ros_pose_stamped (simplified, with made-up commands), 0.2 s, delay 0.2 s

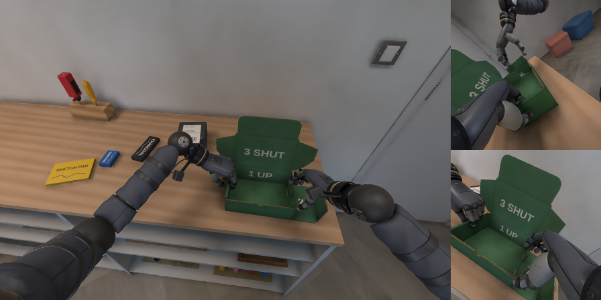R 497 -132 105, 8 31 -95, 98 17 13, 68, tips 15 5 124, 21 88 125, 4 88 125, -13 89 121, -27 90 109. L 522 78 50, 1 -23 -97, -1 97 -23, 0, tips 16 -37 123, 16 -57 124, 7 -46 62, -10 -43 56, -22 -42 51. Base. Camera 129 15 622, 70 13 -71, 18 -98 0
right_pose: {position: {x: 0.4966, y: -0.1316, z: 0.1052}, orientation: {x: -0.629, y: -0.761, z: -0.145, w: 0.070}}
right_gripper: {position: 0.0680}
right_thumb: {thumb_x: 0.0150, thumb_y: 0.0052, thumb_z: 0.1245}
right_index: {index_x: 0.0213, index_y: 0.0881, index_z: 0.1254}
right_middle: {middle_x: 0.0039, middle_y: 0.0882, middle_z: 0.1251}
right_ring: {ring_x: -0.0125, ring_y: 0.0887, ring_z: 0.1214}
right_little: {little_x: -0.0270, little_y: 0.0904, little_z: 0.1088}
left_pose: {position: {x: 0.5221, y: 0.0780, z: 0.0496}, orientation: {x: -0.005, y: 0.993, z: -0.117, w: 0.006}}
left_gripper: {position: 0.0000}
left_thumb: {thumb_x: 0.0156, thumb_y: -0.0370, thumb_z: 0.1225}
left_index: {index_x: 0.0161, index_y: -0.0569, index_z: 0.1239}
left_middle: {middle_x: 0.0065, middle_y: -0.0458, middle_z: 0.0617}
left_ring: {ring_x: -0.0099, ring_y: -0.0429, ring_z: 0.0564}
left_little: {little_x: -0.0223, little_y: -0.0420, little_z: 0.0513}
base: {forward: 0.0000, left: 0.0000, turn_left: 0.000}

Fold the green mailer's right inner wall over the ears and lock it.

right_pose: {position: {x: 0.4992, y: -0.1520, z: 0.1194}, orientation: {x: -0.451, y: -0.885, z: -0.087, w: 0.073}}
right_gripper: {position: 0.0681}
right_thumb: {thumb_x: 0.0150, thumb_y: 0.0048, thumb_z: 0.1244}
right_index: {index_x: 0.0213, index_y: 0.0883, index_z: 0.1254}
right_middle: {middle_x: 0.0039, middle_y: 0.0889, middle_z: 0.1251}
right_ring: {ring_x: -0.0125, ring_y: 0.0889, ring_z: 0.1214}
right_little: {little_x: -0.0276, little_y: 0.0904, little_z: 0.1088}
left_pose: {position: {x: 0.5217, y: 0.0793, z: 0.0394}, orientation: {x: -0.006, y: 0.994, z: -0.111, w: -0.002}}
left_thumb: {thumb_x: 0.0167, thumb_y: -0.0457, thumb_z: 0.1196}
left_index: {index_x: 0.0173, index_y: -0.0476, index_z: 0.1205}
left_middle: {middle_x: 0.0065, middle_y: -0.0450, middle_z: 0.0629}
left_ring: {ring_x: -0.0100, ring_y: -0.0430, ring_z: 0.0561}
left_little: {little_x: -0.0220, little_y: -0.0421, little_z: 0.0513}
